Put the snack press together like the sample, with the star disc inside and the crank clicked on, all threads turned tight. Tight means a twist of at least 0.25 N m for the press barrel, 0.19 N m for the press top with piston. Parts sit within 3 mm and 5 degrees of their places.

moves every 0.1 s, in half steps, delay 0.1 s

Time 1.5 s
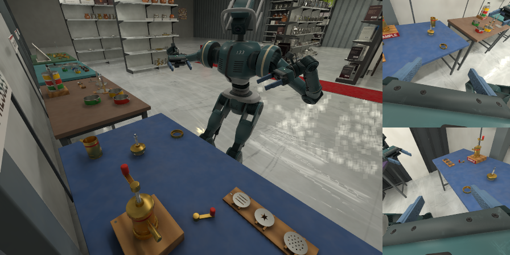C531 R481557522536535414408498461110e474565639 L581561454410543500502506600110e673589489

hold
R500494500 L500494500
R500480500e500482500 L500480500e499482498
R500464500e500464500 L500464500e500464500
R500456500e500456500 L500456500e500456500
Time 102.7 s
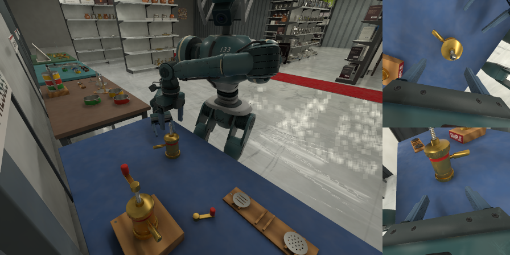C531 R461621435533548419407500463085e450589555 L476587400494600499562504578090e548519373

L537536415501476523500
L535534416504476524500
L535534416504474524500
L534534414506474523500
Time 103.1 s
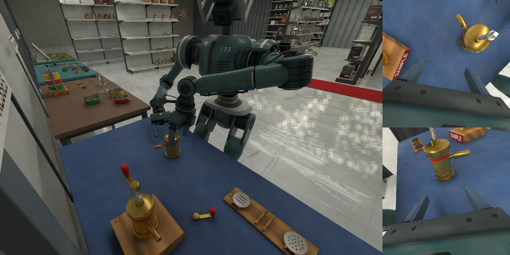C531 R461621435533548419407500463085e450589555 L483594381476597498545513588090e568525367

L534534414508476523500
L534532414507476524500
L534532414508476523500
L534532414510476525500e557526510
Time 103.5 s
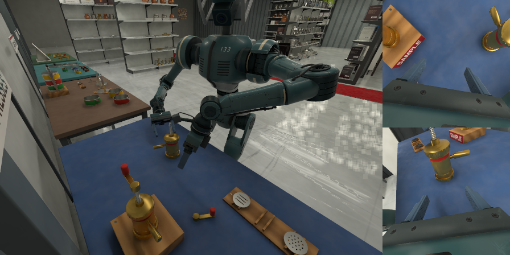C531 R461621435533548419407500463085e450589555 L491601362460591497525514596090e586533366

L534532414511478524500e551526511
L535532416512478525500e541528511
L535534416514478524500
L531528421513480523500
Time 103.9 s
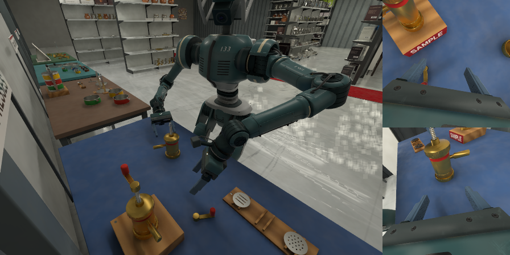C531 R461621435533548419407500463085e450589554 L499608343444583496506509599090e597539368

L527524433511484519500
L519518456506490513500
L508508480
hold
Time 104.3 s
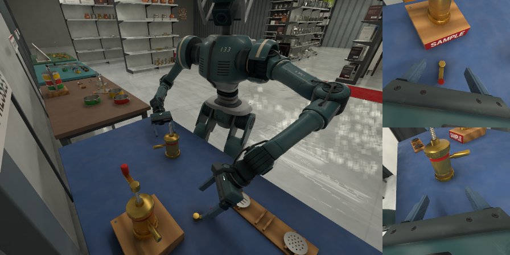C531 R461621435533548419407500463085e450589554 L505614329433575495493500600090e600546370

L498500501500500500500
hold
L500500500
L494510499500500500460
L485532496500500500460
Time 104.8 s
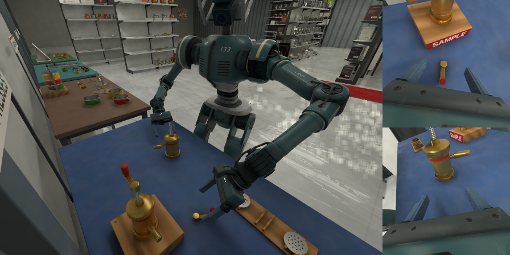C531 R461621435533548419407500463085e450589554 L505614328433574495493500600090e600546370

L475550495500500500460
L472552495500500500464
L476544497
L482532498
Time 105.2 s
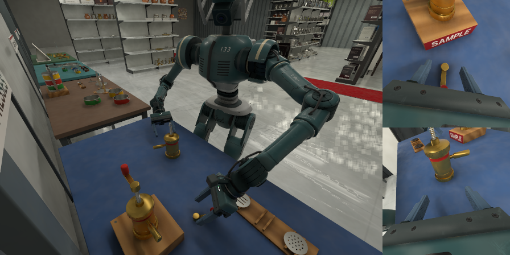C531 R461621435533548419407500463085e450589554 L500623327433574495493500600062e593552369

L489520498
hold
hold
hold
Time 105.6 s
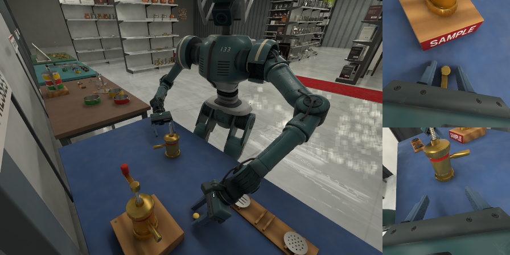C531 R461621435533548419407500463085e450589554 L498628327433574495493500600044e589555370

hold
L502496499
L502494499
L502496499
hold
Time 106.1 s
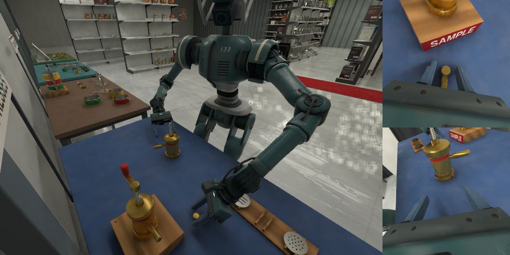C531 R461621435533548419407500463085e450589554 L498627327433574495493500600044e589555369

hold
L500500500500500500460
L500500500500500500460
L500500500500500500462
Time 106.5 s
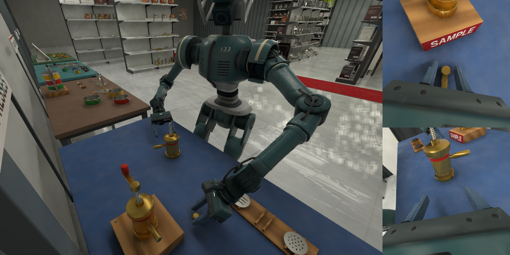C531 R461621435533548419407500463085e450589554 L498627326433574495493500600034e590555369

hold
hold
hold
L500496500
L501482502
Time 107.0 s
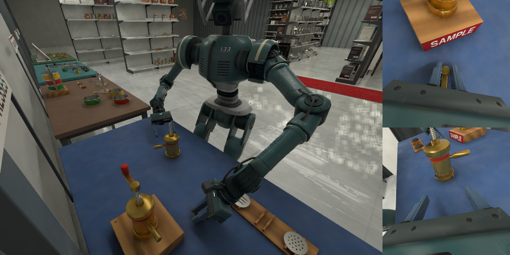C531 R461621435533548419407500463085e450589554 L498627326433574495493500600021e590555369

L499466506500502500500
L490452531500512500500
L481444561500522500500
L476444579500528500500
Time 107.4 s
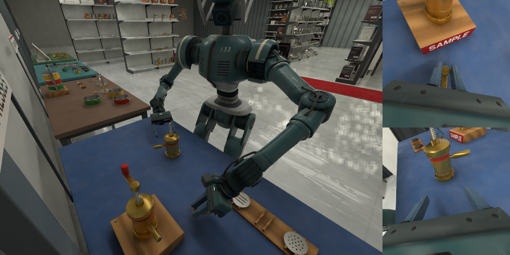C531 R461621435533548419407500463085e450589554 L497620329433574497496500600021e592551369

L474448587502532499500e504472495
L474450590502534499500
L474450590500534500500
L473448588500532500500
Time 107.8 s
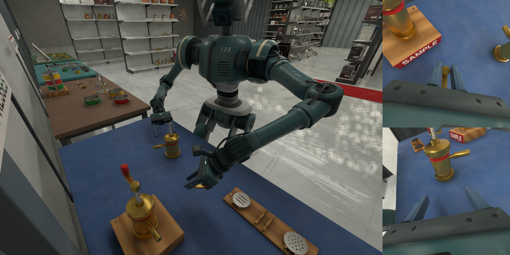C531 R461621435533548419407500463085e450589554 L492609348434574513519500598021e594545368

L473448588500532500500
L473448588501534502500
L474450587503534501500
L474450587502532499500
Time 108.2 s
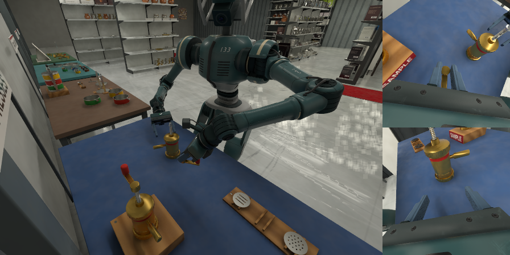C531 R461621435533548419407500463085e450589554 L486597367439574528543501590021e591542367

L476448589500532500500e462480494
L477450588500532500500e458478495
L477452583500532500500e456480496
L480458574500528500500
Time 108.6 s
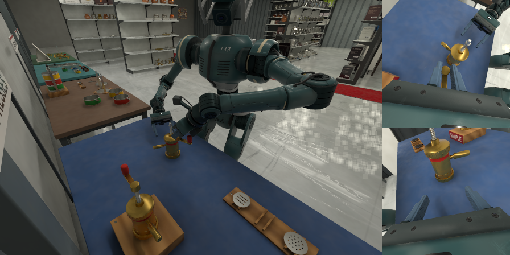C531 R461621435533548419407500463085e450588554 L480586387448574542564501577021e583538366

L483464557500522500500
L492480532502512499500
L497494509
L500500500
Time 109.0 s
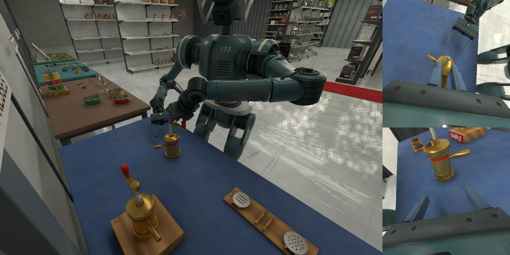C531 R461621435533548419407500463085e450588554 L477579399456575550575500566021e575535366

hold
L499500503500502500500
L491506516500506500500
L482512531500510500500
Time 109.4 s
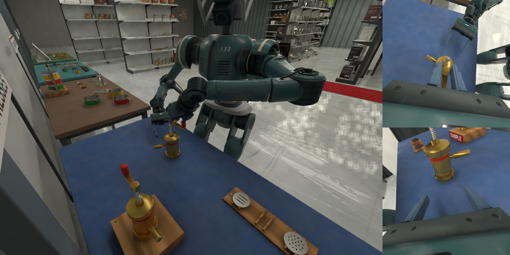C531 R461621435533548419407500463085e450588554 L477579400457574551576500565021e575535366

L479510533498508501500
L481506529498504501500
L487502523500502500500
L490502517
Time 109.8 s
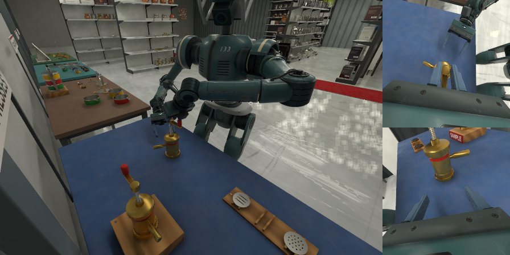C531 R461621435533548419407500463085e450588554 L473581406459575553579501561021e569536366

L494506509
L498510501
L502510499
L500508500
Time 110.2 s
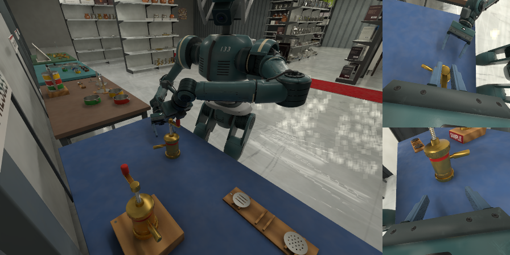C531 R461621435533548419407500463085e450588554 L471582409459575553580500561021e567537366

L500506500
hold
hold
hold
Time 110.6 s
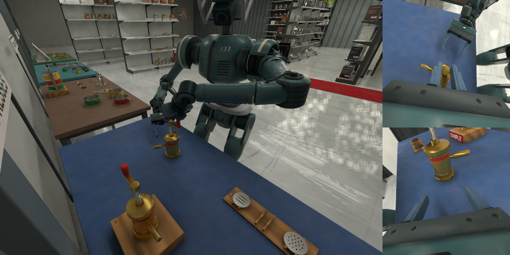C531 R461621435533548419407500463085e450588554 L471584409459574553580500561021e567538366

L500508500
L500518500
L500526500
L502530499
L502540499
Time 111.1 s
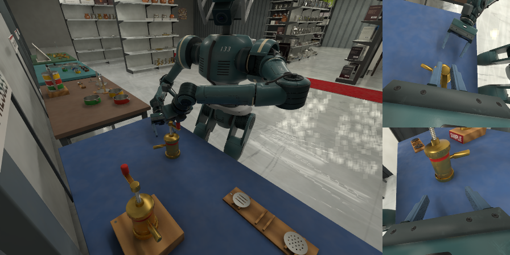C531 R461621435532548419407500463085e450588554 L471585409459574553579501561021e567539366

L502546499e494512502
L502538499e496504501
hold
hold
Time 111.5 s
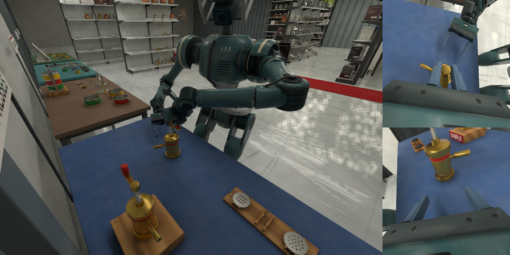C531 R462621435532548418407500463085e450589554 L471588409458573554580501561021e567540367

hold
L502510499
L502498499
L502494499
R500498500
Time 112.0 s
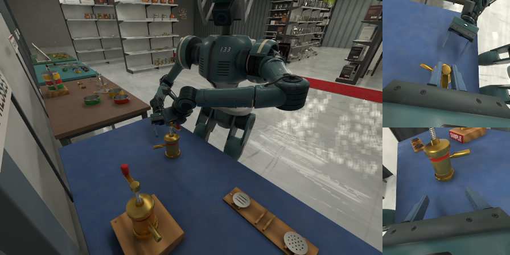C531 R461621435533548419407500463085e450589555 L471588409459574553580501561021e567539367

hold
L500494500
L500494500501500502515
hold
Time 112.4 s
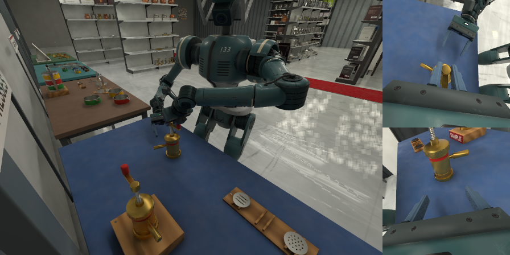C531 R461621435533548419407500463085e450589554 L472588408460575553580500561021e567539367

hold
hold
L503502498
L510492486
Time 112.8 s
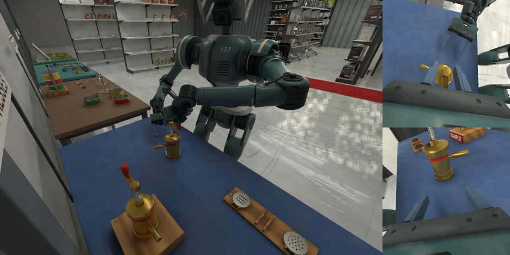C531 R461621435533548419407500463085e450589554 L471587409459574553580500561036e567539366

L520480472
L528468462
L533460456
L535454452
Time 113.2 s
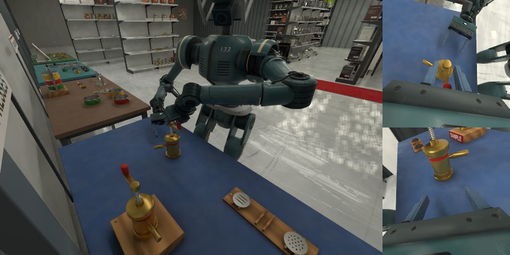C531 R461621435533548419407500463085e450589554 L475583403459574553579500561036e572537366

L537454451
L536468454
L533488459
L519500475
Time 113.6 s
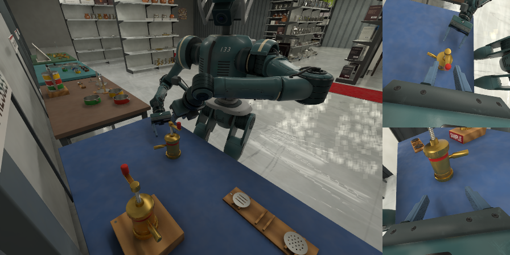C531 R461621435533548419407500463085e450589555 L483574393459574553579501561036e581535366

hold
hold
L498502501
hold
